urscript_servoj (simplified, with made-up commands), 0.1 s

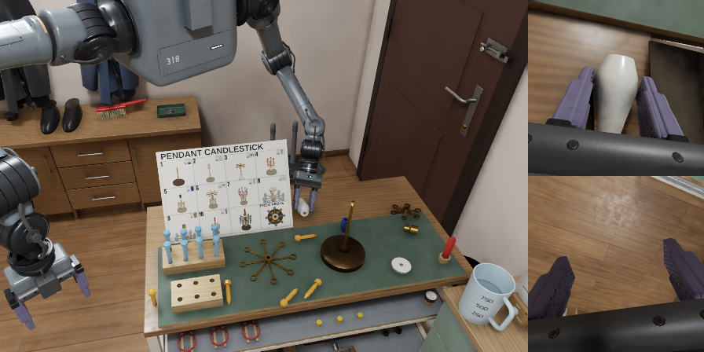R joints -35 101 13 103 -66 4 108, 366 -539 332, 0 0 -100, 0 100 0, 94. L joints -27 33 -9 85 -37 -1 -161, 271 264 25, 41 -55 -73, -61 -76 24, 47. Torso joints 646. Base. Camera 961 -558 1016, -57 53 -63, 67 75 2
right: servoj([-0.6120, 1.7622, 0.2316, 1.7935, -1.1587, 0.0688, 1.8885])
right: rq_move(0)
left: servoj([-0.4665, 0.5844, -0.1588, 1.4856, -0.6411, -0.0166, -2.8152])
left: rq_move(129)
set_torso([0.646])
set_base([0.000, 0.000, 0.0000])

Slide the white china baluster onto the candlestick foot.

left: servoj([-0.4636, 0.5848, -0.1592, 1.4805, -0.6450, -0.0097, -2.8137])
left: rq_move(164)
set_base([0.000, 0.000, -0.0002])
